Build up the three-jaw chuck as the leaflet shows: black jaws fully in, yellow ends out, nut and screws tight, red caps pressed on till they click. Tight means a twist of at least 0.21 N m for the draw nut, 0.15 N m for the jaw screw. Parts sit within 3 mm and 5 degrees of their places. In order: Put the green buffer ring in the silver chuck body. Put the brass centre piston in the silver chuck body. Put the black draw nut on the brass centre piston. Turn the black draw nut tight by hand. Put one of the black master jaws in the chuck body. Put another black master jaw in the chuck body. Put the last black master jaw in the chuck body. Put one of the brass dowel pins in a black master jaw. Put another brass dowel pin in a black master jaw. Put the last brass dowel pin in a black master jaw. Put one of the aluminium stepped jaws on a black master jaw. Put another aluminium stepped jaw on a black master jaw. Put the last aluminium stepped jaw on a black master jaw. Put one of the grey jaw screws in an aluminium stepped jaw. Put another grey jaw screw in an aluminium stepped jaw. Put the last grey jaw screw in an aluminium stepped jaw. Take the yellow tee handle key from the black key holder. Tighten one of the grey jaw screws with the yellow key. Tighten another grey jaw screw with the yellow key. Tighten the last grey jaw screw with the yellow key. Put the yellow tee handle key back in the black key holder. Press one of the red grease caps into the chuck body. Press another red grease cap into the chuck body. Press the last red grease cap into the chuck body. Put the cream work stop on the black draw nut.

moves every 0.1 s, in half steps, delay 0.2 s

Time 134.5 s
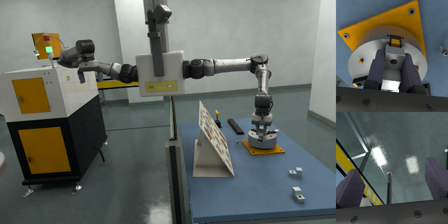C517 R393542553500600500401500514094e340510614 L617629535500600500413500550024e636543603

hold
hold
L500500500
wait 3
L500500500500500500516
hold
hold
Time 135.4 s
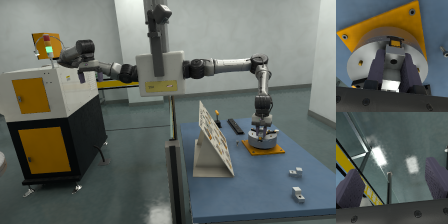C517 R393542553500600500401500514094e340510614 L617630535500600500414500550024e636543603

hold
hold
hold
hold
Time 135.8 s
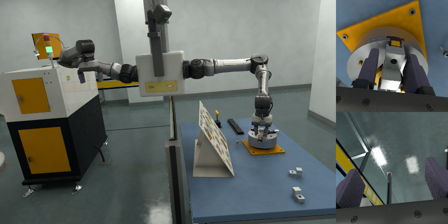C517 R393542553500600500401500514094e340510614 L617630535500600500413500550040e636543603

hold
L500476500
L500450500
L504430495500496500500
L511430487500490500500
L526458468501478502500
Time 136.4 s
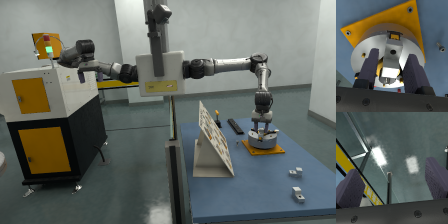C517 R393542553500600500401500514094e340510614 L617621534500600500413500549040e636541606

L543496448500466500500
L551530434502456499500
L553546433500454500500
L543544445500462500500
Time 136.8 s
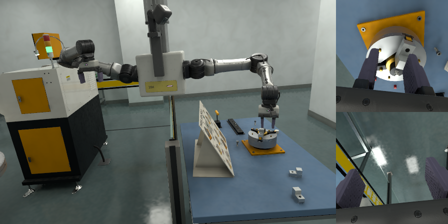C517 R393542553500600500401500514094e340510614 L623617527500600500405500533040e636541604

L531532461499472498500
L517518480499484498500
hold
L502502499
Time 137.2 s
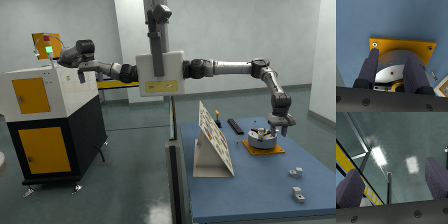C517 R393541553500600500401500514094e340510614 L632625516500600500400500508040e634548592

hold
B500501499
B499506492
B498515479
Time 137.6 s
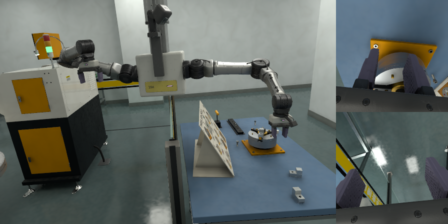C517 R393542553500600500401500514094e340510614 L632625516500600500400500507040e634548591

B496526463
B493536449
B491544438
B489549431
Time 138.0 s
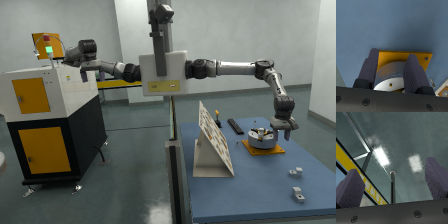C517 R395541561500600500402500521094e345510623 L630625505500600500401500515040e637548583

B485551427
B482550428
B481546431
B481540439
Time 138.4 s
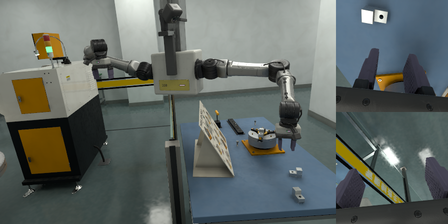C517 R404542582500600500409500541094e367510651 L623625480500600500406500534040e645548556

B482531450
B486522463
B492513478
hold
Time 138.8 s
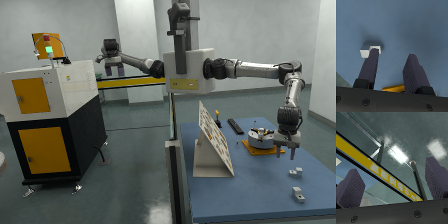C517 R416542604500600500418500557094e396510681 L613625464500600500414500551040e648548530

hold
hold
hold
hold
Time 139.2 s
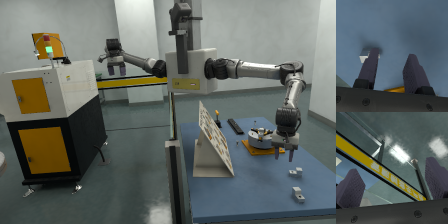C517 R416541605500600500418500558094e398510683 L611625462500600500415500552040e648548529

hold
hold
L504518473500486500500
L507536444500470500500
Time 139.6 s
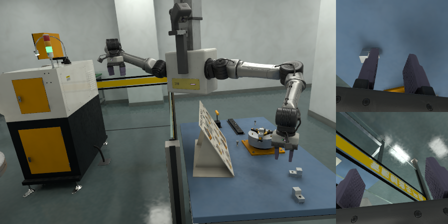C517 R417542605500600500418500558094e398510683 L612625462500600500415500552040e648548529

L508554415500458500500
L510562402500450500500
L509556414500454500500
L507542434498466499500
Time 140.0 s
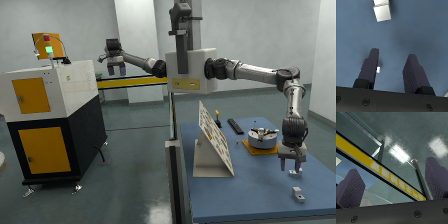C517 R417542605500600500418500558094e398510683 L614636447500600501403499526040e636557518

L505524465498482499500
hold
hold
hold
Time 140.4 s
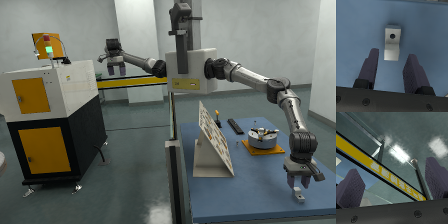C517 R416541605500600500418500558094e398510683 L614641438499600501401499510040e625564512

L498512489498488499500
L499526480500478500500
L499536484500482500500
L500540493
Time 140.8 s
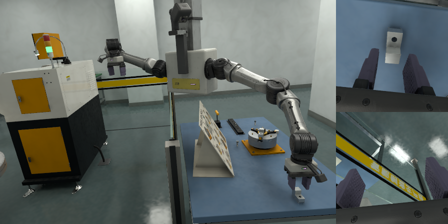C517 R417542605500600500418500558094e398510683 L615643436500600500400500505040e624565512

L501540498
L500536500
L500520500
L500508500
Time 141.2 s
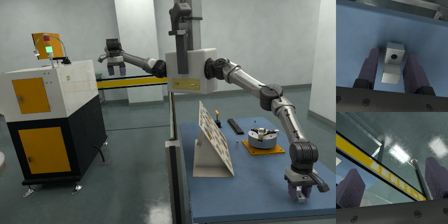C517 R417542605500600500418500558094e398510683 L615652435500600500400500499040e615572509

hold
hold
L500500500500498500460
hold
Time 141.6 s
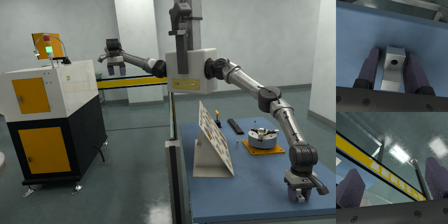C517 R417542605500600500418500558094e398510683 L615653435500600500400500499040e614573509

L500500500500500500500
hold
hold
hold
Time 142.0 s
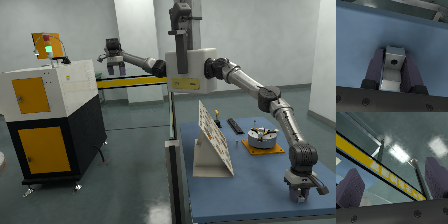C517 R417542605500600500418500558094e398510683 L615653435500600500400500499024e614573509

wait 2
L500472500
L501444503500498500500
L506426516500492500500
L509426536500486500500e582436530
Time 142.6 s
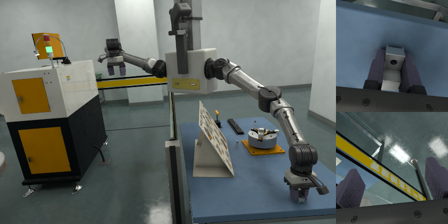C517 R416541605500600500418500558094e398510683 L614649435500600500400500499024e619569510

L513444565502474501500
L516464592502464501500
L521476610502456501500
L523478618502452501500
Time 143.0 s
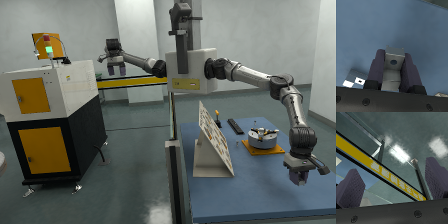C517 R417542605500600500418500558094e398510683 L616636445500600500401500484024e638556519

L523478621502452501500
L522476622502452501500
L522476622500450503500
L523478621502450501500e549442583
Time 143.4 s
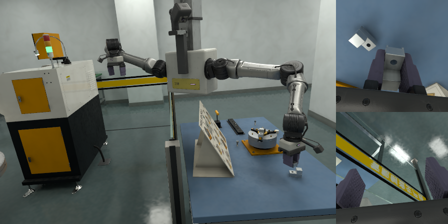C517 R417542605500600500418500558094e398510683 L621632466501600500410500456024e651547531

L523478621502450501500
L522478620502450501500
L523478621502450501500
L523476621502452501500e522444588
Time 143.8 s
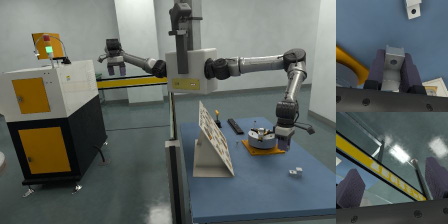C517 R417542605500600500418500558094e398510683 L625627492500600499431500427024e661534549

L523476621502452501500e516446592
L523478618500450500500e509448592
L523478618500452500500e503448594
L522480612502454501500e499454597
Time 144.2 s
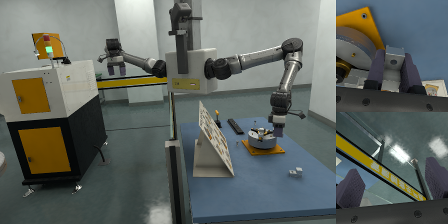C517 R417541605500600500418500558094e398510683 L630622517500600500461500408024e666522567

L518490593502462501500e497468578
L512504570502472501500e497486554
L507524539500484500500
L504538515500492500500
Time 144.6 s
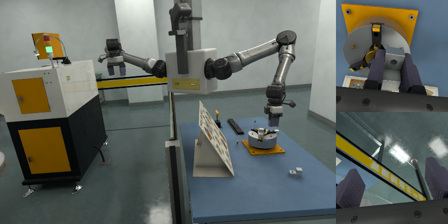C517 R417541605500600500418500558094e398510683 L635618542500600500495500400024e666512589

L501528503
hold
hold
hold
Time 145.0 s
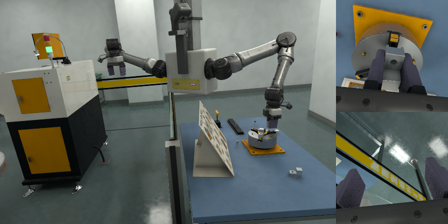C517 R417541605500600500418500558094e398510683 L635624545500600500501500400024e667515588

L500502500
L500506500
L498508499
L498510499500502500500
L500510500
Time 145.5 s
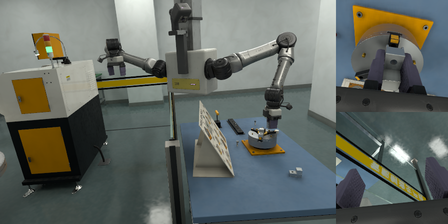C517 R417542605500600500418500558094e398510683 L635625545500600500501500400024e667516587

L500510500
L500510500
L500512500
L500512500
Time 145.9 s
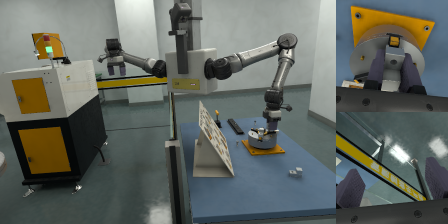C517 R417542605500600500418500558094e398510683 L635627545500600500500500400024e668517586

L500512500
L500508500
L500506500
hold
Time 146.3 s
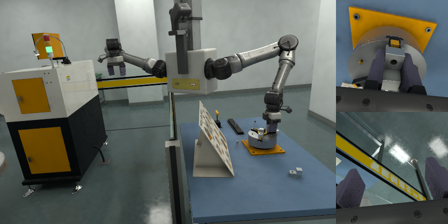C517 R417542605500600500418500558094e398510683 L635629545500600500500500400024e668519584

hold
hold
L500502500500500500516
hold
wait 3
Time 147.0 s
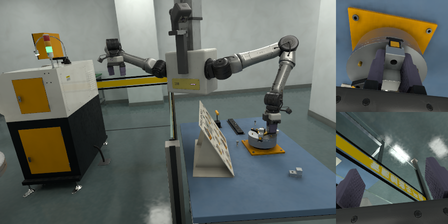C517 R417542605500600500418500558094e398510683 L635630545500600500500500400024e668520584

hold
hold
hold
hold
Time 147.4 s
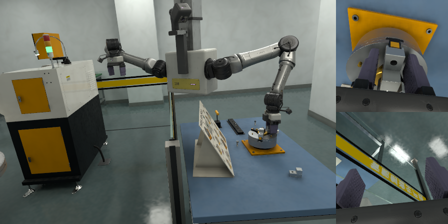C517 R417542605500600500418500558094e398510683 L635630545500600500500500400040e668520584

hold
L500474500
L499446497
L501428491e486450534
L499428480500504500500e486456527
L496452453500508500500e493482493
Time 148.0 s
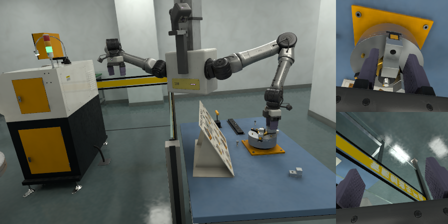C517 R417542605500600500418500558094e398510683 L635623545500600500500500400040e667516586

L491486428500512500500e501512452
L492516409500514500500e506538424
L491534401500516500500e506550411
L491544394500518500500e502558406
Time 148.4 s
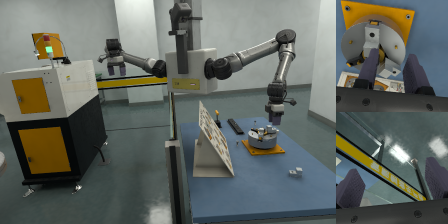C517 R417542605500600500418500558094e398510683 L634616531500600500492500400040e666514581

L489546393500518500500
L490546391500518500500
L492546392498518499500
L492546392498518499500
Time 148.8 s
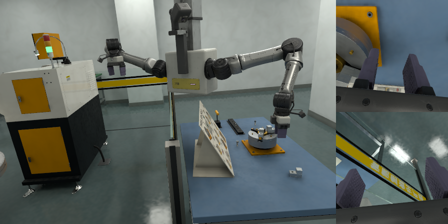C517 R417541605500600500418500558094e398510683 L632625511499600501481501402040e666523566

L491546394498516499500
L491544394498516499500
L493542398498516499500
L494534418500514500500
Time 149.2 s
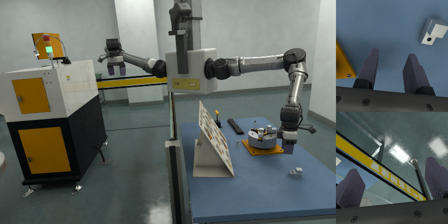C517 R417542605500600500418500558094e398510683 L630635489500600500469500405040e660536547

L495524441498510499500
L499512470498506499500
hold
hold
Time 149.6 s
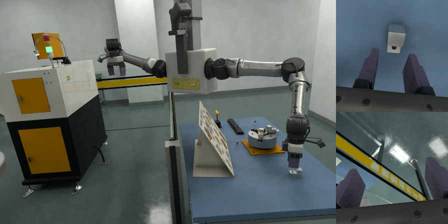C517 R417541605500600500418500558094e398510683 L628641473500600500460500408040e653546535

hold
L511516498500490500500
L519530497500480500500
L515538496500484500500
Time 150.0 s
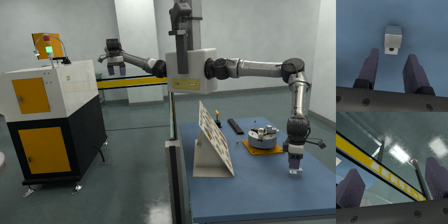C517 R417542605500600500418500558094e398510683 L629641473500600500460500408040e652546534

L507538497
L501538498
L499536502
L500522500
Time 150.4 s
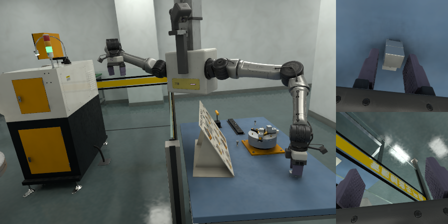C517 R417542605500600500418500558094e398510683 L632649472500600501469500405040e650549531

hold
hold
hold
L500498500500500500460
hold
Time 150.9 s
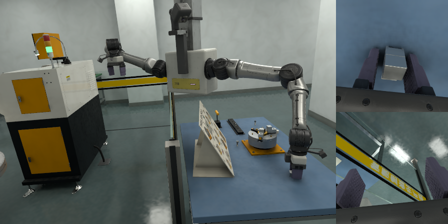C517 R417542605500600500418500558094e398510683 L632653472500600500469500405040e648552530

L500500500
hold
hold
hold
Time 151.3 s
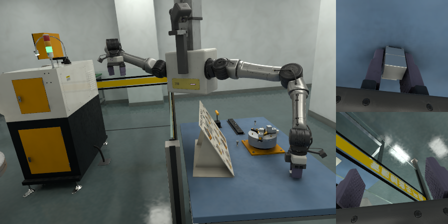C517 R417542605500600500418500558094e398510683 L632653472500600500469500405024e649552530

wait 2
L498472499500504500500
L496442495500514500500
L491418484500538500500
L484410474500562500500
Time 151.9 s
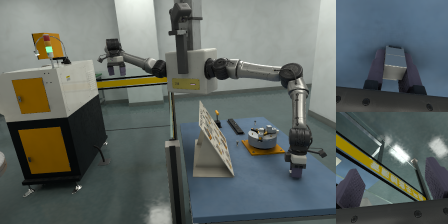C517 R416541605500600500418500558094e398510683 L631649472500600500466500406024e650549531

L478406468500578500500
L477404467500582500500
L477404467500582500500
L480408469500578500500
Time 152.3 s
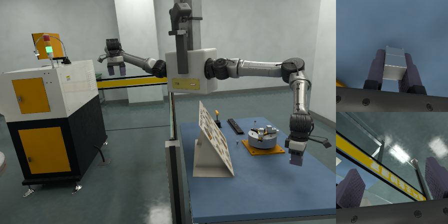C517 R417542605500600500418500558094e398510683 L628630466500600500427500431024e653545534

L484424474500566500500
L488446482500548500500
L492472490500526500500
hold
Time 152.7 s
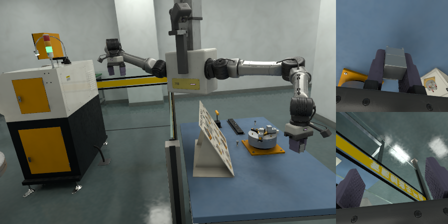C517 R417542605500600500418500558094e398510683 L624614461500600500404500473024e652543534

hold
hold
B502498502
B505493509
